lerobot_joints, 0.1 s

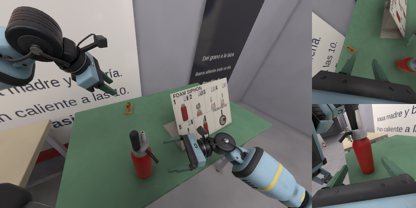R joints 71 34 -60 102 -54 55 -73, 411 14 121, -30 94 -19, 95 30 0, 100. L joints 139 63 -83 121 -93 81 4, 508 257 340, 58 -16 -80, -71 -58 -40, 49. Torso joints 403. Base. Head 12 37. Camera 200 18 522, 78 17 -60, 21 -98 0
{"right_j1.pos": 71.4, "right_j2.pos": 34.3, "right_j3.pos": -59.7, "right_j4.pos": 101.9, "right_j5.pos": -54.3, "right_j6.pos": 55.4, "right_j7.pos": -73.2, "right_grip.pos": 91, "left_j1.pos": 139.2, "left_j2.pos": 62.9, "left_j3.pos": -83.4, "left_j4.pos": 121.2, "left_j5.pos": -93.5, "left_j6.pos": 80.8, "left_j7.pos": 3.7, "left_grip.pos": 44, "t1.pos": 403.4, "forward.pos": 0.0, "left.pos": 0.0, "turn_left.pos": 0.0, "pan.pos": 12.1, "tilt.pos": 37.1}

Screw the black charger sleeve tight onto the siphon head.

{"right_j1.pos": 71.6, "right_j2.pos": 34.4, "right_j3.pos": -59.6, "right_j4.pos": 102.1, "right_j5.pos": -54.3, "right_j6.pos": 55.3, "right_j7.pos": -73.0, "right_grip.pos": 91, "left_j1.pos": 138.0, "left_j2.pos": 65.9, "left_j3.pos": -83.2, "left_j4.pos": 120.8, "left_j5.pos": -97.3, "left_j6.pos": 76.2, "left_j7.pos": 23.6, "left_grip.pos": 45, "t1.pos": 402.2, "forward.pos": 0.0, "left.pos": 0.1, "turn_left.pos": 0.0, "pan.pos": 11.9, "tilt.pos": 37.1}
